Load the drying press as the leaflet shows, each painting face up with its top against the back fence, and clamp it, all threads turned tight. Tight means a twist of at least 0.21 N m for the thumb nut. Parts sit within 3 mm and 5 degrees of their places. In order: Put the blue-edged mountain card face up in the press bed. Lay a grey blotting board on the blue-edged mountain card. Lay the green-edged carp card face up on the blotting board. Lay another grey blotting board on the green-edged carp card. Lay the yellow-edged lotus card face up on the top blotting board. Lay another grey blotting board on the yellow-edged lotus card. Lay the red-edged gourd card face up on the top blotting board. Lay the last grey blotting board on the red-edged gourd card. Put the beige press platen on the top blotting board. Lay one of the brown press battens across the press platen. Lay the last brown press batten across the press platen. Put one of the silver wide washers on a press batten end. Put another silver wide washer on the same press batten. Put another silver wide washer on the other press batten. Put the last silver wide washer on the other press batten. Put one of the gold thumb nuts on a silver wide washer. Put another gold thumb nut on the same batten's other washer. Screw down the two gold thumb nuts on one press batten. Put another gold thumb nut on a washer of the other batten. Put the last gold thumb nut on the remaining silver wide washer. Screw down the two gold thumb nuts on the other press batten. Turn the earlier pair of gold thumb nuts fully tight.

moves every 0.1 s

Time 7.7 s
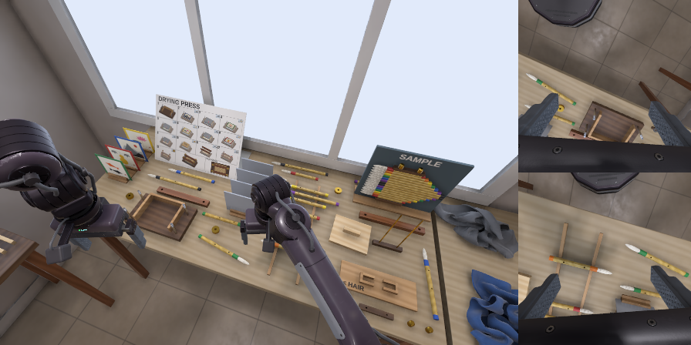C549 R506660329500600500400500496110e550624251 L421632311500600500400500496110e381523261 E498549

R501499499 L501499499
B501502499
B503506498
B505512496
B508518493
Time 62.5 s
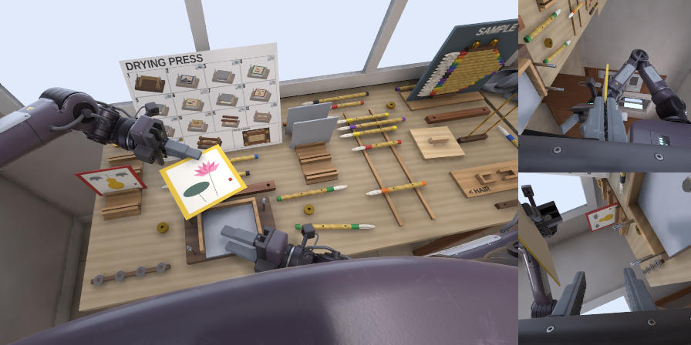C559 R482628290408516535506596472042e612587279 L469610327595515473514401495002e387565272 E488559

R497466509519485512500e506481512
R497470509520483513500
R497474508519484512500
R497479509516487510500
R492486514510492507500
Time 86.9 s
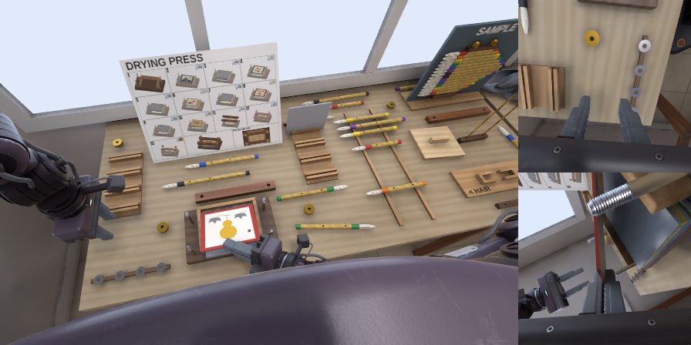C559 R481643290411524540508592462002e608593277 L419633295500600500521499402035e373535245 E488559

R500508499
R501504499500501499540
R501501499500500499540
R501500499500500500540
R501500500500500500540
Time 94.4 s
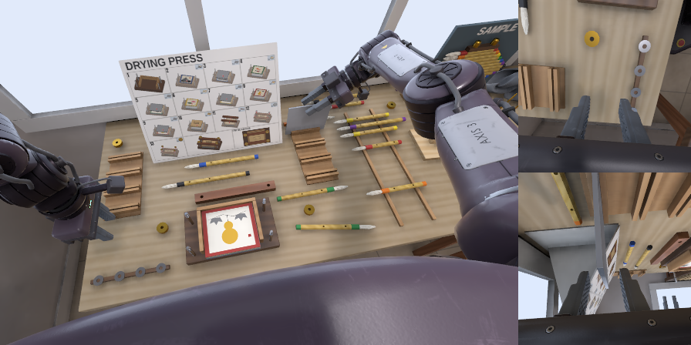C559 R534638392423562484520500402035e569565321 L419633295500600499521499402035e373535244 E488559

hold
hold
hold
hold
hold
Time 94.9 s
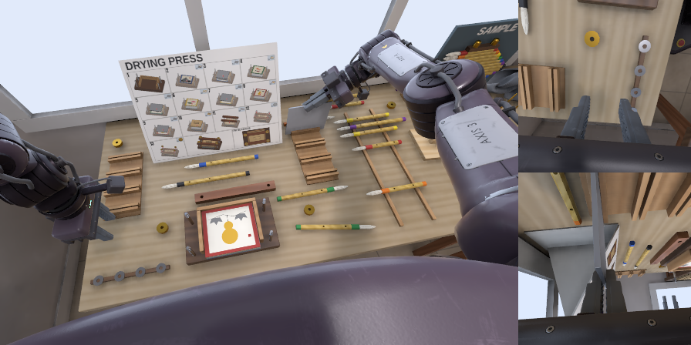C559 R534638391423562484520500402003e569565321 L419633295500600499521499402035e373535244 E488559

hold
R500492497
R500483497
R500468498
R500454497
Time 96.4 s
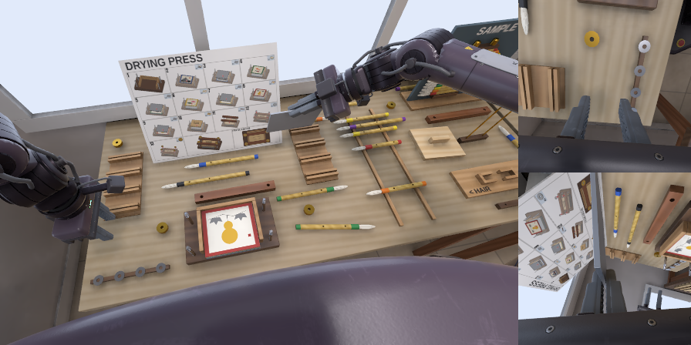C559 R517614360419558506519535408003e614554295 L419633295500600499521499402035e373535245 E488559

R474511454514500503500
R475512453514499503500
R476511453514499504500
R476510454514500504500
R476510454515500503500
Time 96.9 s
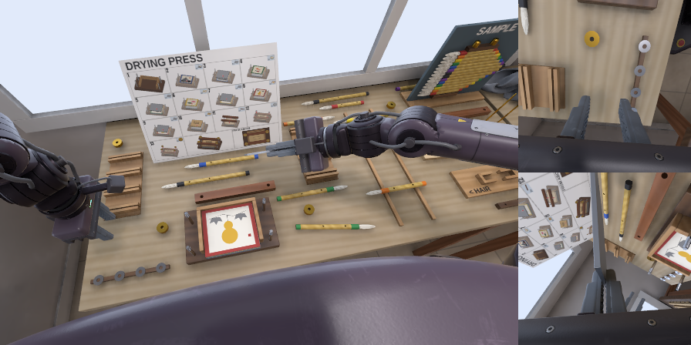C559 R504621335415549520516560422003e622557283 L419633295500600499521499402035e373535245 E488559

R476510454515500503500
R476510454514500503500
R476510454514500503500
R476510454514500503500e490524508
R477510454515500503500e486531509
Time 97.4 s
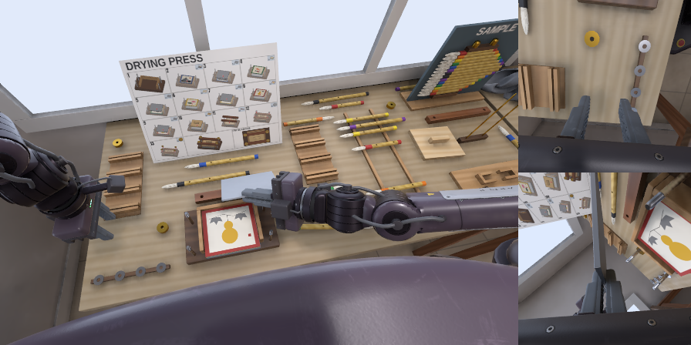C559 R490627310413537533512580441003e620566283 L419633295500600499521499402035e373535245 E488559

R477511455515500503500e482539507
R477511456514500503500e477545504
R480517462513500503500
R485527471510500502500
R491527482506500501500
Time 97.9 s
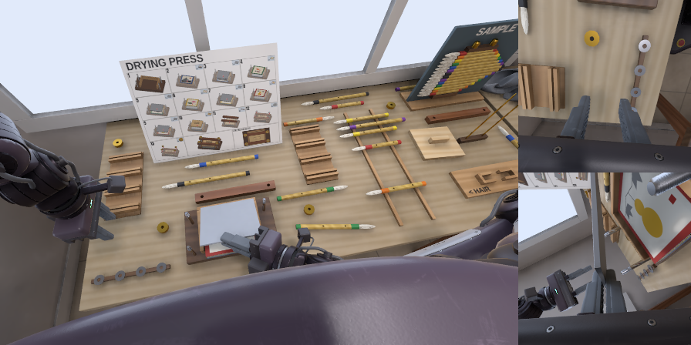C559 R480638290412525539508591461003e608589284 L419633295500600499521499402035e373535245 E488559

R497519492
R501510498501500500500
hold
hold
hold
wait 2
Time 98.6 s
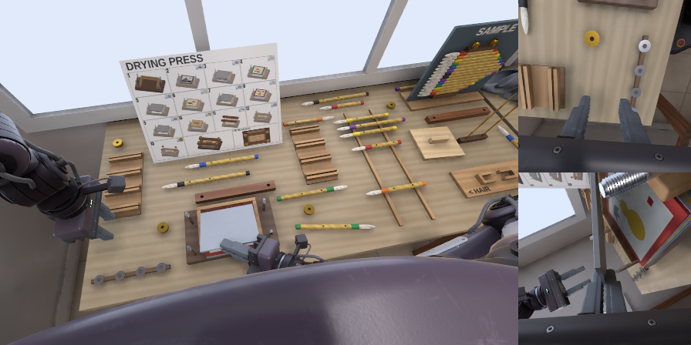C559 R480642289412524540508592462003e605593283 L419633295500600499521499402035e373535245 E488559

R501499501
hold
hold
hold
R500506500
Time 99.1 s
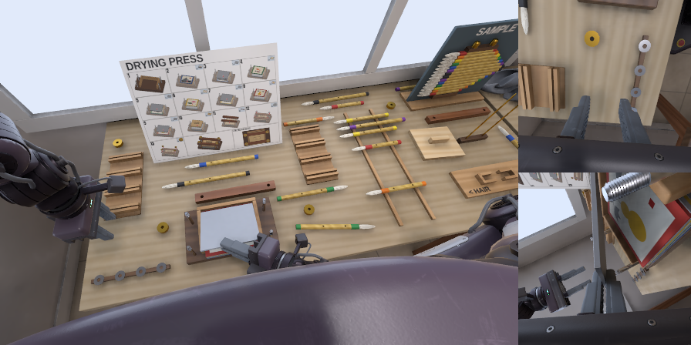C559 R480642290412524540508592462003e605593283 L419633295500600499521499402035e373535245 E488559

R500511500
R500509499
R501504499500500500540
R501501499500500500540
R501500499500500500540
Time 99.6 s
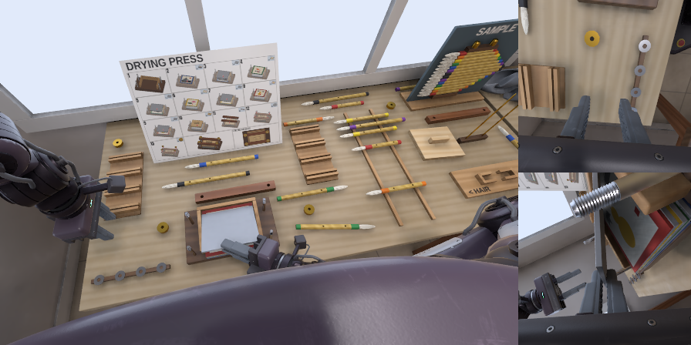C559 R480645290412524540508592462013e604594282 L419633295500600499521499402035e373535245 E488559

R500500499500500500540
R500500499500500500540
R501499499500500500540
R501499499500500500538
hold
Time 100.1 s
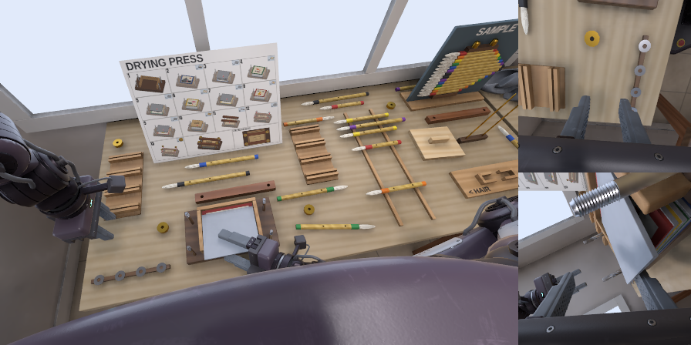C559 R480645290412525540508592462080e604594282 L419633295500600499521499402035e373535245 E488559

hold
hold
R501500499
R504500496
R507501493
R509501492
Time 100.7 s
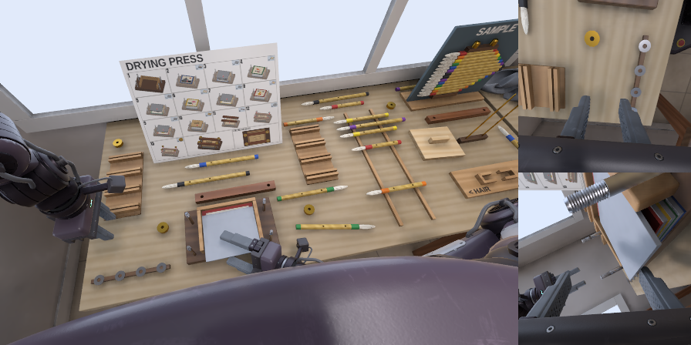C559 R482646288412525540508592462082e605594282 L419633295500600499521499402035e373535245 E488559

R508501493
R504500498
R501499504
R499498508
R498498510
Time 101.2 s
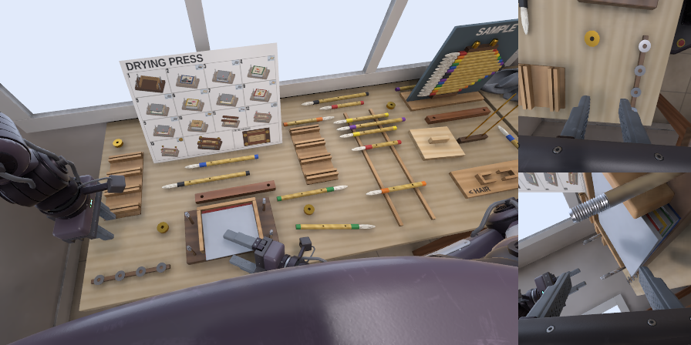C559 R483646289412524540508592462082e606593281 L419633295500600499521499402035e373535245 E488559

R499498509
R500499506
R500499503
R500498502501501500460
R501492496501501500460e501498502
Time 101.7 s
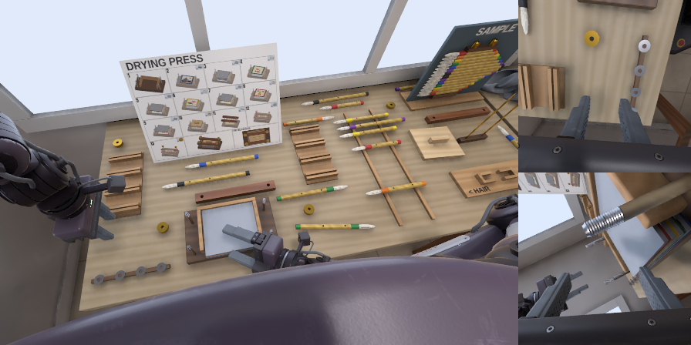C559 R482645292412525540508592462082e606592282 L419633295500600499521499402035e373535246 E488559

R503482492501500500460
R504471493501499499500
R506463499502496498460
R515471508506490495470
R524486516510484492500
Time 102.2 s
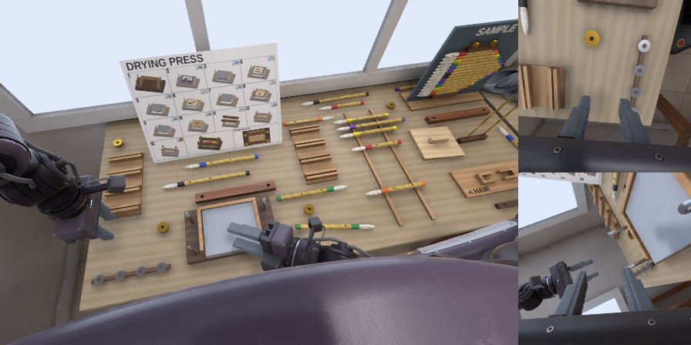C559 R487630292409528532518594470042e614580283 L419633295500600499521499402035e373535246 E488559

R532499522512479489500
R537506526513476486500
R540510527514475485500
R541511528515475485500
R542511528515475486500
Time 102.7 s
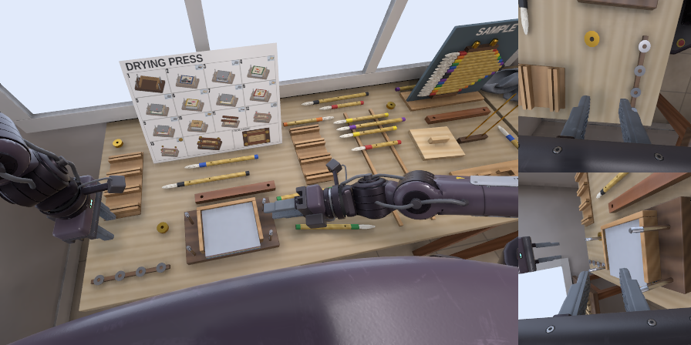C559 R508634307412547501547588510035e624557277 L419633295500600499521499402035e373535245 E488559

R542510528514475486500
R542510530514475485500
R542511530515475485500
R542511530515475485500
R542510530515474485500e486495528
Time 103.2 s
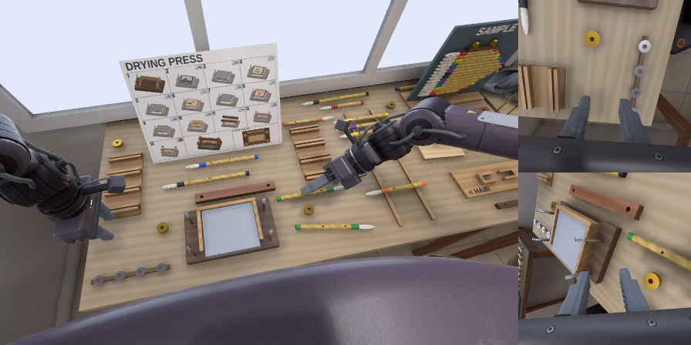C559 R532640324433572481552564556035e622555283 L419633295500600499521499402035e373535245 E488559

R542509531515474485500
R543510532515474485500
R543511531515474485500
R543510532515475485500
R543510533515475484500
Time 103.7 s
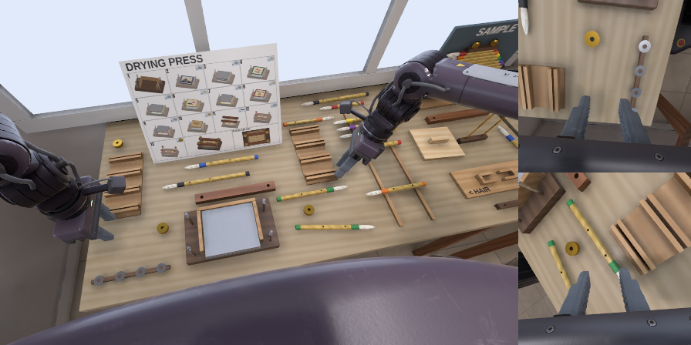C559 R556645342466592480529531591035e614552295 L419633295500600499521499402035e373535245 E488559

R544510534515474484500
R543509535515474485500
R542508534515476485500
R535507528513479487500e493494508
R525505521510484491500
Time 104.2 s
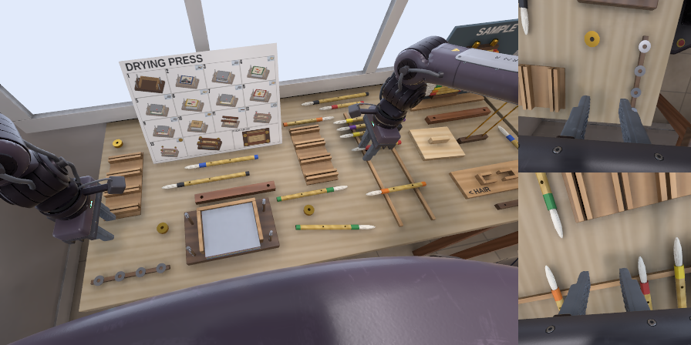C559 R577649359496600497491503600035e610549301 L419633295500600499521499402035e373535245 E488559

R514502512506491494500
R505501504
hold
R500500499
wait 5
R499499498
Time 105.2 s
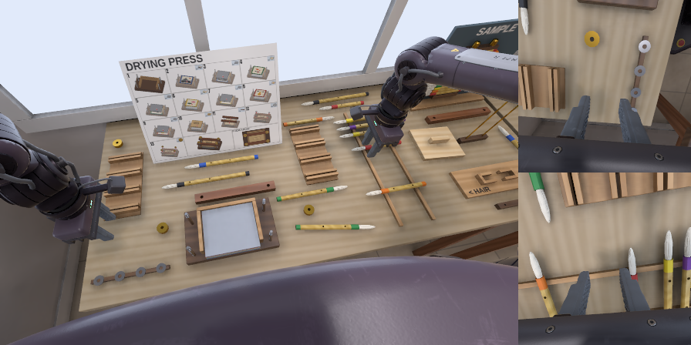C559 R580650361500600500486500599035e609548301 L419633295500600499521499402035e373535245 E488559

hold
hold
hold
B500497500
B501490500
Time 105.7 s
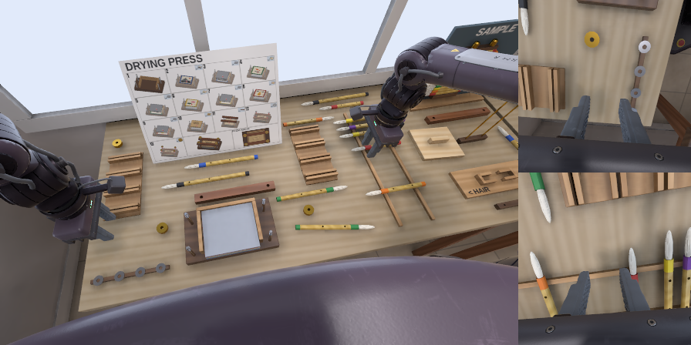C559 R580650361500600500486500599035e610548301 L419633295500600499521499402035e373535245 E488559

B502479500
B504467499
B505458499
B505451498
B506446498
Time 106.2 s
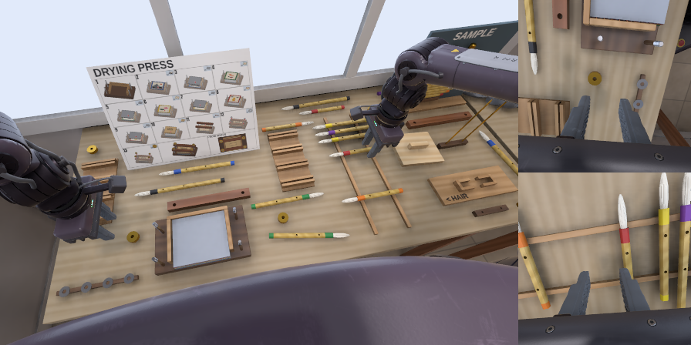C559 R580650361500600500487500599035e606548300 L419633295500600499520499402035e370535244 E488559

B506443499
B506442499
B506443499
B506447499
B506452499
